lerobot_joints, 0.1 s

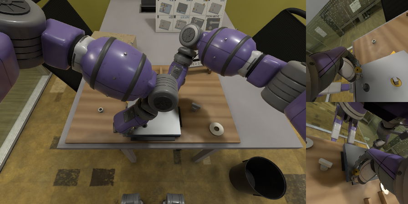R joints 94 25 -74 70 103 -94 -103, 476 -77 796, 0 1 -100, -83 56 1, 24, tips 15 27 124, 24 67 125, 6 66 125, -10 40 66. L joints 118 12 -118 111 93 -98 -156, 347 81 794, 0 0 -100, 24 -97 0, 19, tips 16 -29 124, 24 -62 126, 6 -63 125, -10 -43 56. Torso joints 382. Base. Head 0 58. Camera 170 0 1247, 53 0 -85, 0 -100 0
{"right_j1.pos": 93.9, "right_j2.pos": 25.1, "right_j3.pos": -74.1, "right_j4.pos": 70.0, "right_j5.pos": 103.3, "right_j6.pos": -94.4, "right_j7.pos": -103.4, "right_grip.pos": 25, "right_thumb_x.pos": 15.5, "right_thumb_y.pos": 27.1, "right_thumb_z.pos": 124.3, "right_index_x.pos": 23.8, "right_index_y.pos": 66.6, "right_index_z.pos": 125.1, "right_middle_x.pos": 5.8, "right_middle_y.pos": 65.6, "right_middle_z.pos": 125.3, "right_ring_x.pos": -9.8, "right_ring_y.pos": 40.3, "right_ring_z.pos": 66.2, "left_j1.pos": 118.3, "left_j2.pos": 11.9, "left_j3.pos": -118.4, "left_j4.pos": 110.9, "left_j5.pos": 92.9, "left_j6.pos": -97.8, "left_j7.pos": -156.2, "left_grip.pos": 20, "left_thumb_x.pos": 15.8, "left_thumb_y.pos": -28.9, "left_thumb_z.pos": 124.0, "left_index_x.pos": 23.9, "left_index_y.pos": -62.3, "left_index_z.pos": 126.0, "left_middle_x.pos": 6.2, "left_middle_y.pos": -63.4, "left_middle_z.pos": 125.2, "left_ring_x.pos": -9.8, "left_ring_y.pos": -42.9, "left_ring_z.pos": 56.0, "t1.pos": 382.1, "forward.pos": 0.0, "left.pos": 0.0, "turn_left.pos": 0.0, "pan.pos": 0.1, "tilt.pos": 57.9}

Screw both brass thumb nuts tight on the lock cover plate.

{"right_j1.pos": 93.6, "right_j2.pos": 25.6, "right_j3.pos": -73.6, "right_j4.pos": 70.8, "right_j5.pos": 102.9, "right_j6.pos": -93.7, "right_j7.pos": -101.3, "right_grip.pos": 21, "right_thumb_x.pos": 15.5, "right_thumb_y.pos": 26.1, "right_thumb_z.pos": 124.3, "right_index_x.pos": 23.8, "right_index_y.pos": 62.6, "right_index_z.pos": 125.1, "right_middle_x.pos": 5.8, "right_middle_y.pos": 60.6, "right_middle_z.pos": 125.3, "right_ring_x.pos": -9.8, "right_ring_y.pos": 40.3, "right_ring_z.pos": 66.3, "left_j1.pos": 118.0, "left_j2.pos": 12.1, "left_j3.pos": -117.8, "left_j4.pos": 110.2, "left_j5.pos": 93.8, "left_j6.pos": -98.0, "left_j7.pos": -155.2, "left_grip.pos": 20, "left_thumb_x.pos": 16.8, "left_thumb_y.pos": -28.9, "left_thumb_z.pos": 124.0, "left_index_x.pos": 23.9, "left_index_y.pos": -63.3, "left_index_z.pos": 126.0, "left_middle_x.pos": 6.3, "left_middle_y.pos": -64.4, "left_middle_z.pos": 125.2, "left_ring_x.pos": -9.8, "left_ring_y.pos": -41.4, "left_ring_z.pos": 56.1, "t1.pos": 382.1, "forward.pos": 0.2, "left.pos": 0.0, "turn_left.pos": 0.0, "pan.pos": 0.1, "tilt.pos": 57.9}
